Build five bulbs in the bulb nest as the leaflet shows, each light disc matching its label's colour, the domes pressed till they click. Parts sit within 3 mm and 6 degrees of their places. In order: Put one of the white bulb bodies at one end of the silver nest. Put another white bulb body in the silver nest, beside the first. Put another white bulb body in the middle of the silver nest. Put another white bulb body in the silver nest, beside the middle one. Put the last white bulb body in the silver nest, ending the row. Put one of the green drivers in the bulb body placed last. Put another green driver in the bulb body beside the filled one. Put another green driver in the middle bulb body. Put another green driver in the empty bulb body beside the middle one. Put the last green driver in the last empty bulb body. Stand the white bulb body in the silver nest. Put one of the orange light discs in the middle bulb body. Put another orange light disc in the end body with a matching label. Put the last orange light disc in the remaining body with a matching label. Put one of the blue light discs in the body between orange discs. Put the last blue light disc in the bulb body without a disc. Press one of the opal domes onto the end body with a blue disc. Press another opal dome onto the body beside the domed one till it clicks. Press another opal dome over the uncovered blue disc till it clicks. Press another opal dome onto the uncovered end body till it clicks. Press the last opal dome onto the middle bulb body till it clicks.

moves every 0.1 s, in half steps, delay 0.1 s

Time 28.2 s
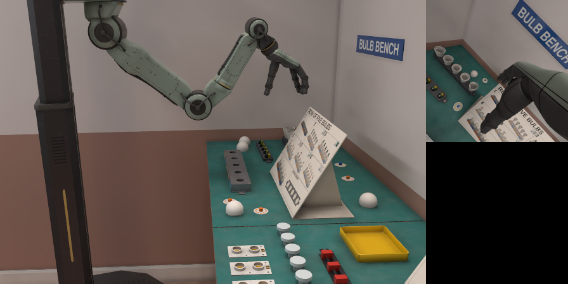C516 R566561653500600500596500528115t519487648i527625649m505626650r484626645e485571640

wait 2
Ri501500500m501500500r500488501
Ri502500500m502500500r500451492
Ri503500500m502500500r502430465
Rm502500500r503440438
Rr504471444
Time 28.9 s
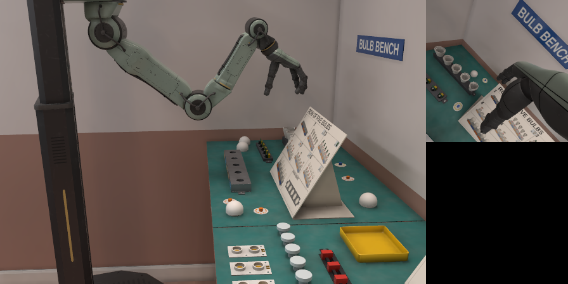C516 R566561653500600500596500528115t519487648i529625649m507626650r483577636e485571640

hold
Rr500500491
Rr500500498
B501500504
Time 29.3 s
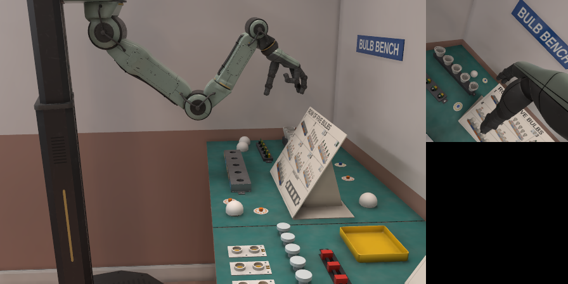C516 R566561653500600500596500528115t519487647i530625649m508626650r487548581e485571640

B504500516
B508500531
R501502506 B511500543
B513501550
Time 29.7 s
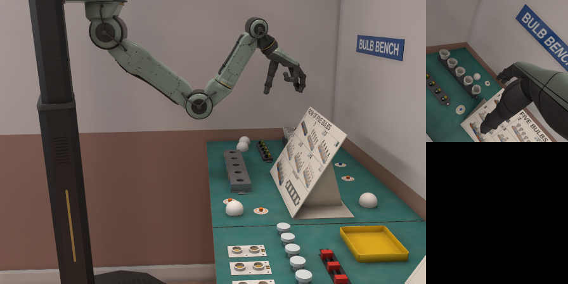C516 R566561662500600500594500533115t519487647i530625649m508626650r487548580e486571645

B514501552
B513501549
B511500541
B508500529
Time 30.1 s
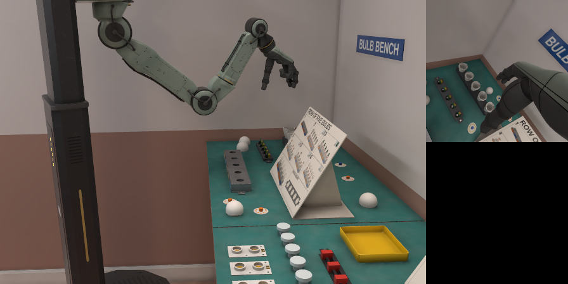C516 R565562692500600500588500547115t519487647i530625649m508626650r487548580e489571662

B504500515
R499498496
hold
hold
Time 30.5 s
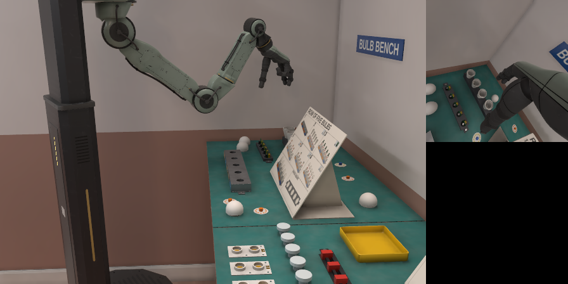C516 R564562702500600500585500552115t519487647i530625649m508626650r487548580e489571669

hold
hold
R515514486500504500500t500502501i500495501m500498500
R532530469500508500500t500506501i500492501m500494500
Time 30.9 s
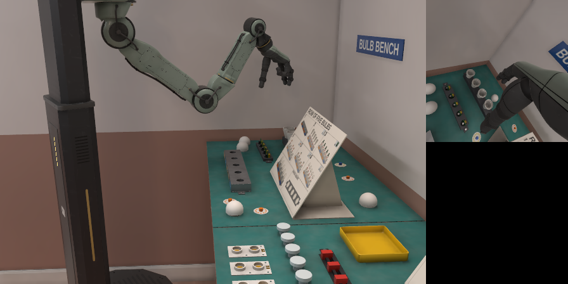C516 R564561702500600500585500552115t519487647i530625649m508626650r487548580e489571668

R548546455500514500500t500509501i500489500m500491500
R557556446500518500500t500511501i500490500m500489500
R560562443500522500500t500509501i500490500m500489500
R560564445501526498500t500506500i500490500m500489500
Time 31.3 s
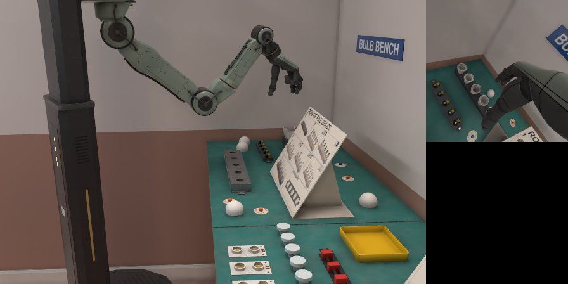C516 R574571693499600500590501543101t520495648i530613650m508617650r487548580e489573664

R555570447499528497500t500504499i500496500m500489500
R548576453499528497500t500502498i500496500m500495500
R542584460499526497500t500506499i500497500m500496500
R535592468499526497500t500500499i501500500m500499500
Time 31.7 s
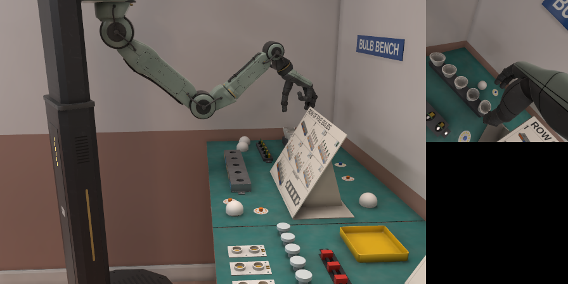C516 R586586681499600500597501524082t520503649i530605650m508604650r487548580e487575659

R525596477499524497500t500508500i500496500m500494499r500500498
R516594484499520497500t500502500i500499500m500499500r500500499
R509578493499514496500i500499500
R503556499499508497500t500502500r500500501
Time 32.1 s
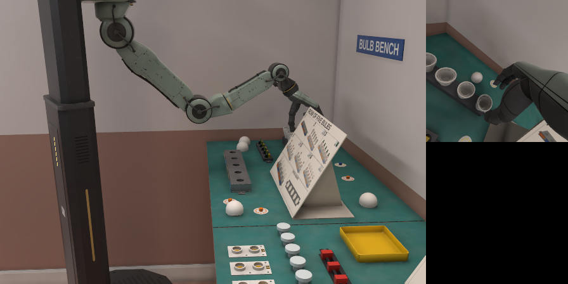C516 R592606675499600500600501507072t520509649i530601650m508600649r487548579e483579658

R500530500499504497500
hold
hold
R499500502500500500500
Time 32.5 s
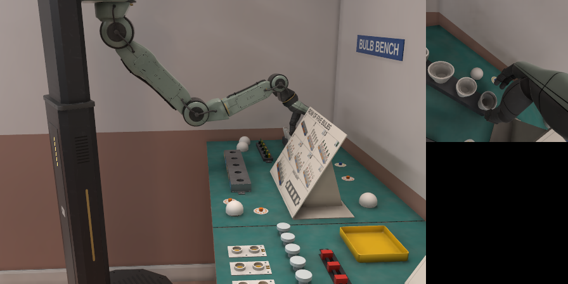C516 R593614675500600500600500503072t520510649i531602650m508602650r487548580e481582658

R499504502
R499522502
R499540502t500502500i500499500m500498500
R499540502t500505500i500495500m500495500
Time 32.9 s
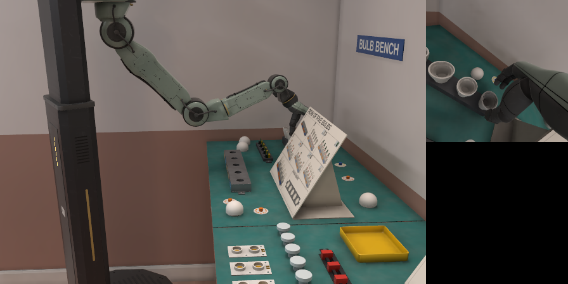C516 R592616675500600500600500503072t520511649i531602650m508602650r487548580e480582658

R500528500t500509500i500492500m500491500
R498516499t500511500i500490500m500490500
Rt500511500i500489500m500489500
Rt500501500i500499500m500499500
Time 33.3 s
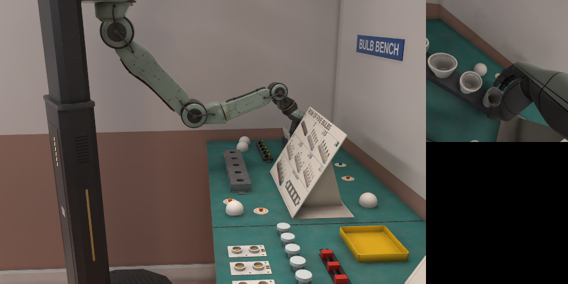C516 R592623675500600500600500503056t520519649i531594650m508593650r487548580e479583658

Rt500505499i500499499m500498499r500500498
Rt500510498i499497499m500497498r500500496
Rt500511498i499495499m500495498
R500494500t500511499i499493500m500492499r500500496
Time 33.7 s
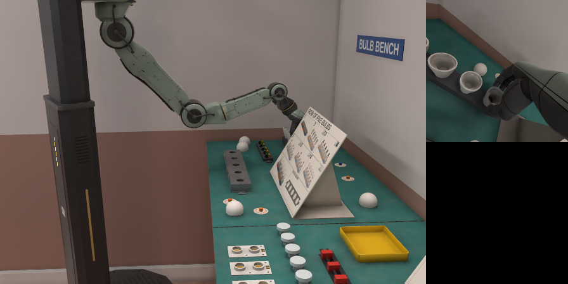C516 R592623675500600500600500503049t520523648i531591650m508591649r487548577e479583658

R500476500m500492499r500500497
R497456501r500500497
R478450503t501512498i500495499r500500497
R454454503r500501497
